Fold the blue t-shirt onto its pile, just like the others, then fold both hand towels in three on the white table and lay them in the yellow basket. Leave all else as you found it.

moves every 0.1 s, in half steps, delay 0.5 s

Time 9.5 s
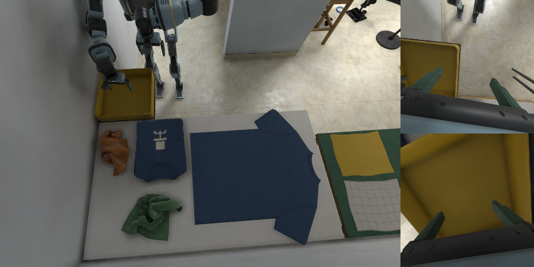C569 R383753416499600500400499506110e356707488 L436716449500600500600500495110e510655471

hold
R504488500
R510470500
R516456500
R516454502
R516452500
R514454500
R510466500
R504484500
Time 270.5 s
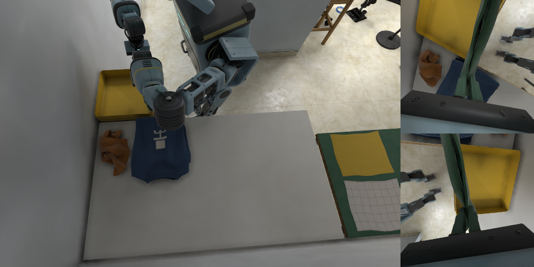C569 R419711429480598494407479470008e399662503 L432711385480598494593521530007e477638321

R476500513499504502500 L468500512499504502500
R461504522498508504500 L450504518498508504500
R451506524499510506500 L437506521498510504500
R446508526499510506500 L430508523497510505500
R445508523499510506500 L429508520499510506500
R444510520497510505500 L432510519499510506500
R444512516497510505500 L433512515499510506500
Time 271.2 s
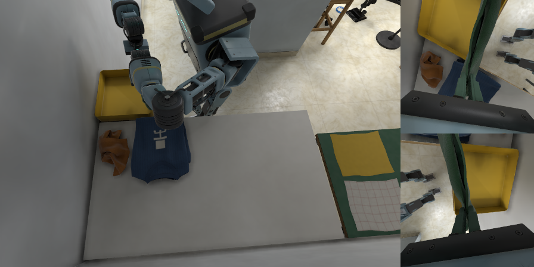C569 R417711430480598494407479471008e399662505 L429711386479598494593522529007e475639323

R443512513499510506500 L432512513499510506500e472510531
R442512511499508506500 L431514510499510506500
R441516508497506505500 L430516507499506506500
R438520506497506505500 L429518505499504506500
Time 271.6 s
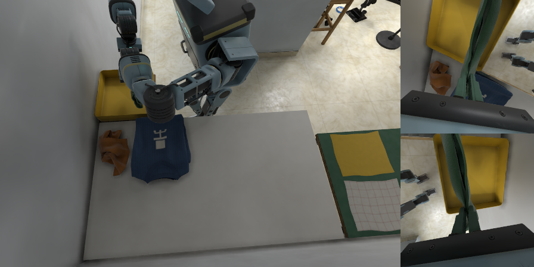C569 R406713435475597495406475478008e400663513 L415713390476597494594525522007e467641330

R436524505499506506500 L428522504499504506500
R435526503499504506500e502504501 L428526504499506506500
R437528502499504506500 L432530504499506506500
R442530502499504506500 L437532502499504506500
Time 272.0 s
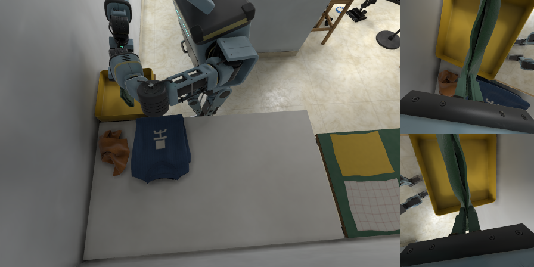C569 R394715438471596496406471484008e400664518 L400715393472596496595529516007e461644336

R451540501 L449540501499502506500
R459544498498502504500 L456544499499502506500
R466550497497502505500 L463552498
R472558498 L470558499498502504500
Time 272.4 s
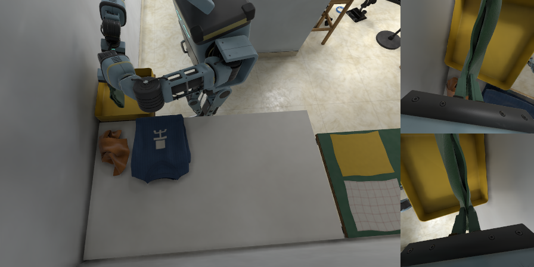C569 R380720440468595496406467488008e401666519 L385720394468595496594532513007e456650344

R478554499 L478552499
R485540500 L487540499
R494520499499500502500 L494520499501500503500
R500506500 L500508500
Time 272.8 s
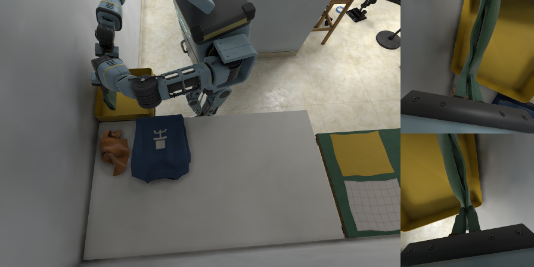C569 R368730440464593496407464490007e401671517 L372730394465593496593536511007e451660353

L500500500499500502500
L500500500
hold
hold
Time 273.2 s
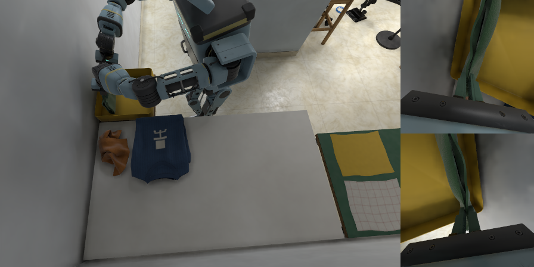C569 R364739440464593496407463490007e402675516 L368739394464593496593537510007e450665356

hold
hold
hold
hold
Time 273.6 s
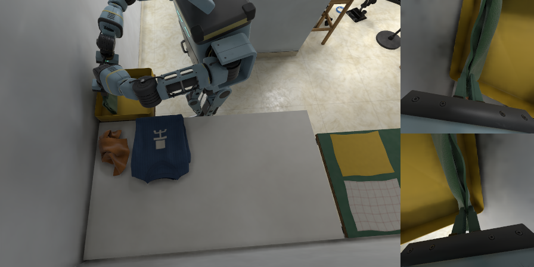C569 R364740440463593496408463490007e402676516 L368740394463593496592537510007e450666356

hold
hold
hold
hold
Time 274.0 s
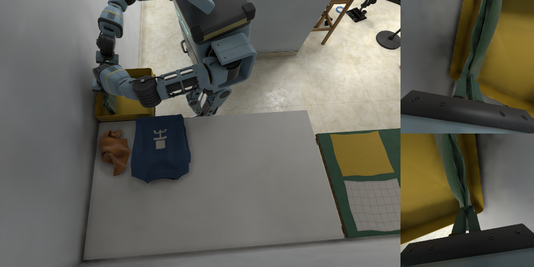C569 R364740440463593496408463490007e402676516 L368740394463593496592537510007e450666356

hold
hold
hold
hold
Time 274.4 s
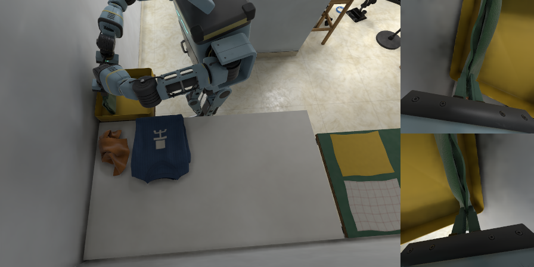C569 R364740440463593496408463490007e402676516 L368740394463593496592537510007e450666356

hold
hold
hold
hold
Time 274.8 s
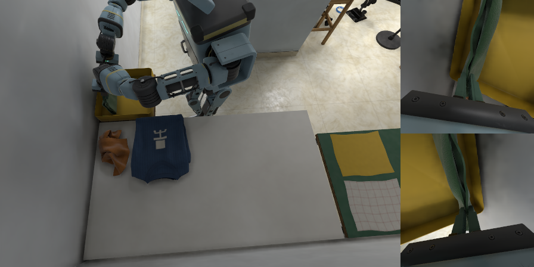C569 R364740440463593496408463490007e402676516 L368740394463593496592537510007e450666356

hold
hold
hold
R500502500
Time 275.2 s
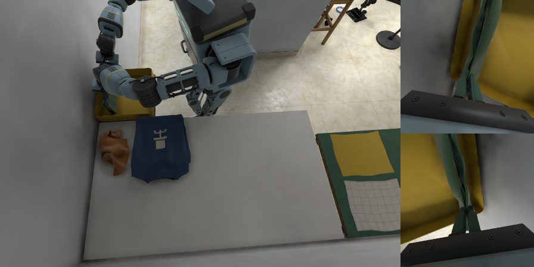C569 R364740440463593496408463490007e402676516 L368740394463593496592537510007e450666356

R501508498499500502500 L501508498
R504516495 L503516497499500502500
R507524494501500503500 L507524494498500504500
R509528495500500504500e499508493 L511528496500500504500
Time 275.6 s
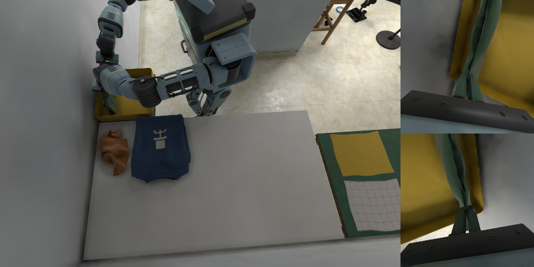C569 R364740440463593496408463490007e402676516 L368740394463593496592537510007e450666356

R514530498 L515530496
R518526499 L518528499499500502500
R523524502499500502500 L522524501
R528524502 L528524502499500502500
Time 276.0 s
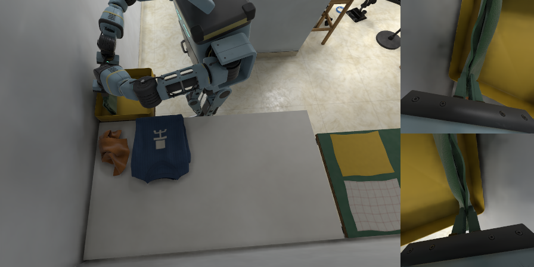C569 R364742439463593495408462490007e402677515 L368742393463593496592538510007e450667356

R530524503501502503500 L530524501
R528520502 L530522503e506498487
R530522501499500502500 L530522503
R528522502 L528520502
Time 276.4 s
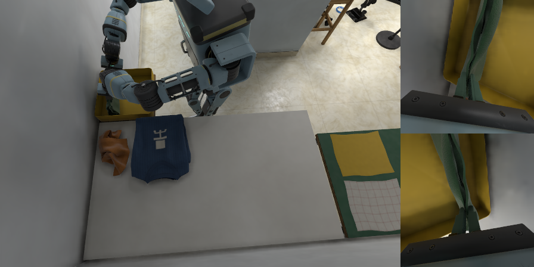C569 R368749438461592495409461490007e402680515 L372749393461592495591540510007e451670353

R528524502 L529524500
R528524502 L528524502
R529524500501500498500 L528524502
R528524502 L526524501
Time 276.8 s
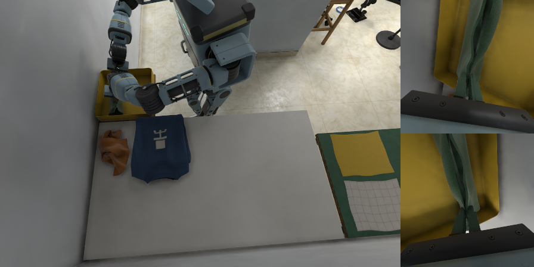C569 R373753439460591496409459490007e403682515 L377753393460592495591540510007e452670351

R528524502 L526526501501500498500
R526524501499500497500 L526524501
R526526501 L526524501501500498500
R525528503501500498500 L526528501499500497500
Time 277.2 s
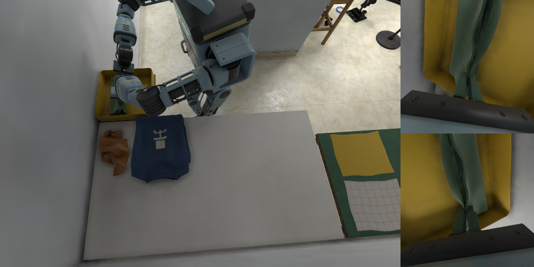C569 R380759439459591496409459490007e404686515 L384759394460592495591540510007e454672348

R524528500502500496500 L524530500500500496500
R522526499 L522526501
R517522501499500497500 L518522499501500498500
R513516501e501502498 L513516501
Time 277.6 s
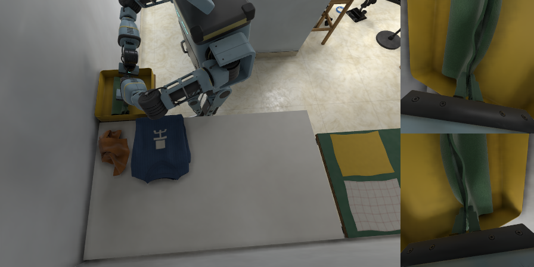C569 R386764440461592496409461490007e406690515 L390764394461592495591539510007e455675346

R506510501 L506508501
R503502499
R502500501501502498500
hold
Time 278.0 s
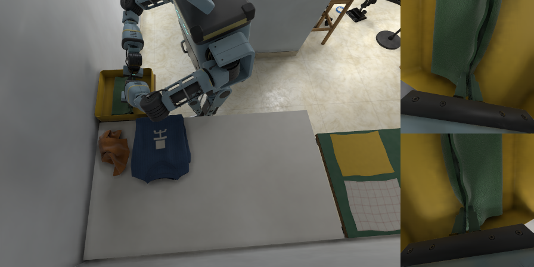C569 R391770440463593496408463489007e407693514 L395770394463593496592537511007e456678346

hold
R500502500500500500517 L500502500501500498517
R500504500 L500504500
R500506500 L499506502
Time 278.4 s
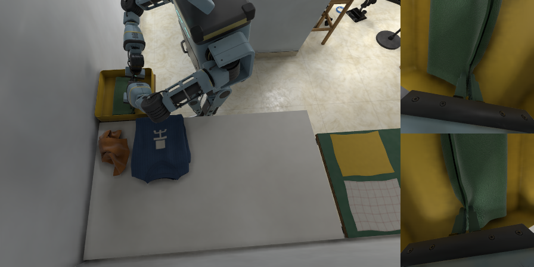C569 R392772440463593496408463489007e407693514 L396771394463593496592537511007e456679346

R500504500
R500502500 L500502500
hold
hold
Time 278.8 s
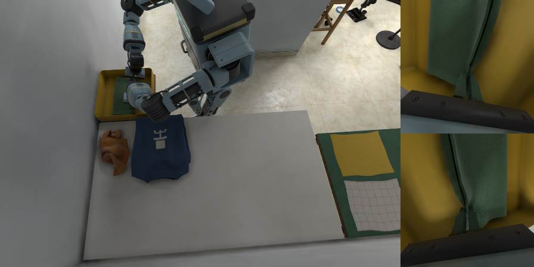C569 R392772440464593496407464490011e407693514 L396772394464593496593536511009e456679346

R506498501501500494500 L509498500499500493500
R517496501500500485500 L520496500500502485500
R528492502502500477500 L530492501502502477500
R539488502503500470500 L539488501502500472500
R540482503503498470500 L539482501503500470500
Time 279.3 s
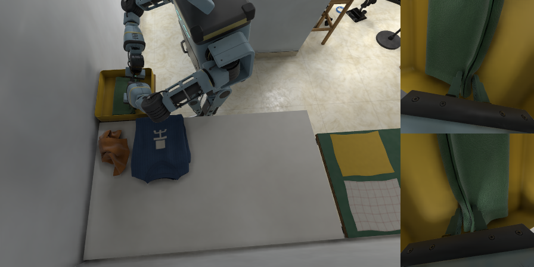C569 R392773440464593496407464490024e407693513 L396772394464593496593536511024e456679346

R537476502503498475500 L537476502504500473500
R526466501501500483500 L526466501503500484500e499474493
R518454499502500492500 L517456501502500492500
R511446501502500496500 L511446501
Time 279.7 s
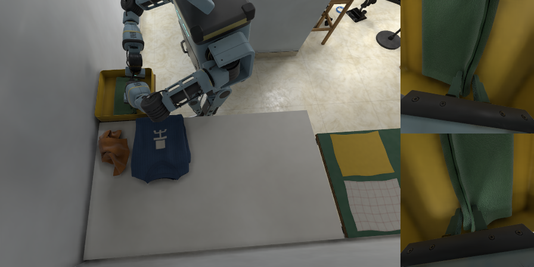C569 R396772440473596497404473490025e407693514 L400772394474596497596526510024e456678346

R508444502 L509442500499500497500
R503442499 L507442499
R501444498500498500500 L507446499500498500500
R500446496500496500500e489468499 L507448494500496500500
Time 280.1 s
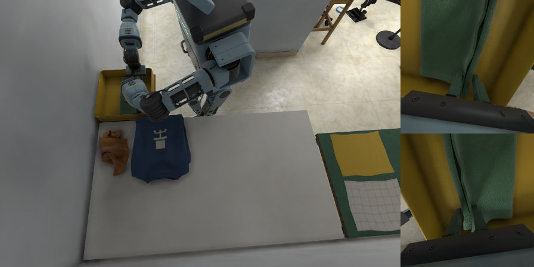C569 R403765440492600499401492489025e405689516 L407765395491600499599509511024e456672344

R499448493500494500500 L506448492500494500500
R500448491 L506446492
R501446487500496500500 L507446490499496502500
R500446485499496502500 L506448487499496502500
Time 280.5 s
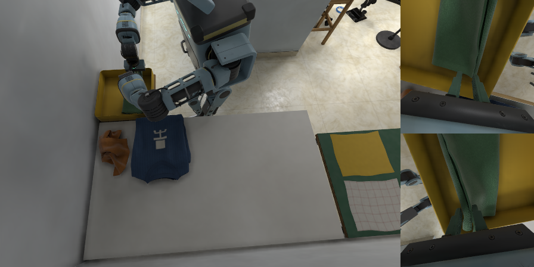C569 R405754440493600499401493489025e404685517 L409754395493600499599507511024e457666342

R500450485499496502500 L505450485500496500500
R500458487500496500500 L503458488500496500500
R498470490 L502470490
R498484495 L502486496
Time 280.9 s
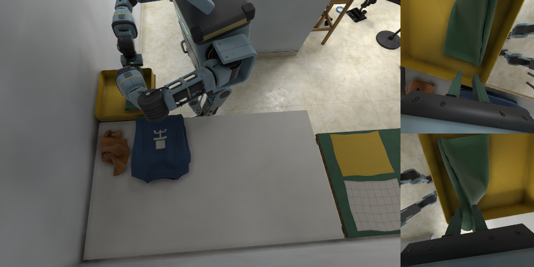C569 R405743439493600499401493486025e402679516 L411743393492600499599508514024e458659338

Le502490501
hold
L500498500
hold
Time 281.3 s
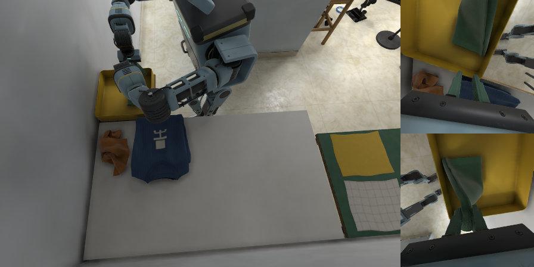C569 R405732436492600498402492483025e401674514 L412732391491600498598509517024e461653334

L500500500
hold
hold
hold
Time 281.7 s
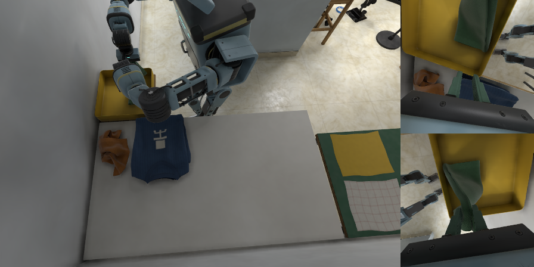C569 R405730435492600498402492482025e401673513 L412730390491600498598509517024e462651334

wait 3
R500500500500500500490 L500496491
R500500500500500500490 L501490478
R500500500500500500491 L502482461
R500500500500500500491 L502480453
R500500500500500500494 L503486466
L501496487
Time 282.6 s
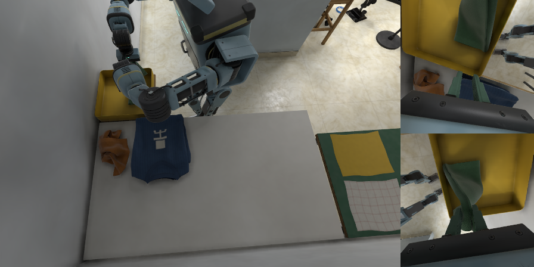C569 R405730435492600498402492482024e401673513 L412730390492600498598509517024e462651334

hold
hold
hold
hold
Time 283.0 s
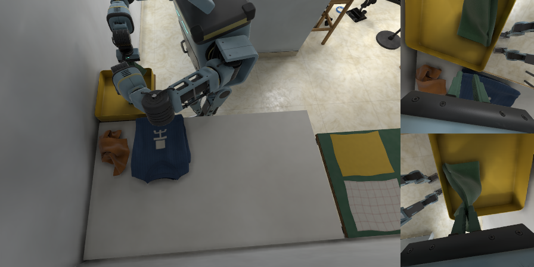C569 R405730435492600498402492482007e401673513 L413727382491600498598509517024e467649328

hold
hold
hold
hold
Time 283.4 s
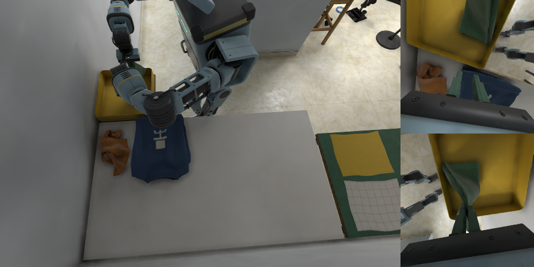C569 R405730436492600498402492482007e401673513 L413727381491600498598509517024e467649328

R498494499 L504496491500498500500
R494488499 L507492481500496500500
R489482495 L510488469500492500500
R487480494 L511486461500490500500
R486478491 L512484459500490500500
